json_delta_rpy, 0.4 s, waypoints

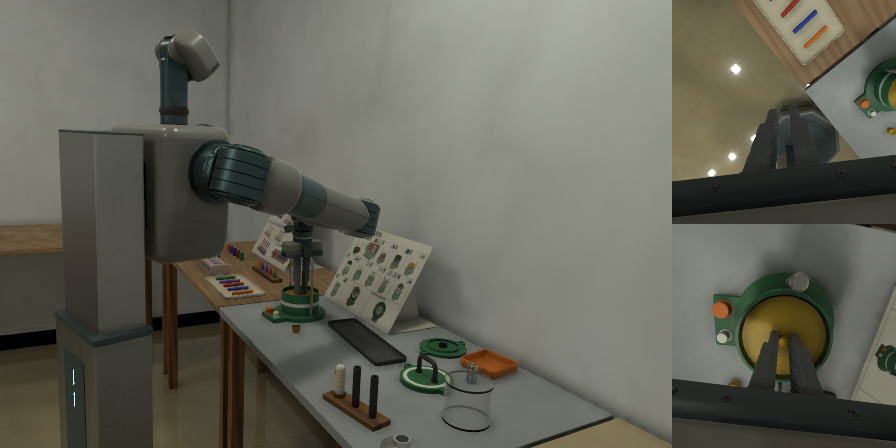R 573 136 843, 0 1 -100, 97 -26 0, 15. L 392 436 1076, 0 0 -100, 67 -74 0, 16. Base. Camera -546 -1138 1348, 70 70 -16, 71 -70 4

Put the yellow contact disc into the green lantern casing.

{"right": {"position": {"x": -0.1, "y": -0.2, "z": -1.1}, "rotation": {"roll": -0.1, "pitch": 0.1, "yaw": 0.0}, "grip": 0.21}, "left": {"position": {"x": -0.1, "y": 0.0, "z": 0.0}, "rotation": {"roll": 0.1, "pitch": 0.0, "yaw": 0.0}}}
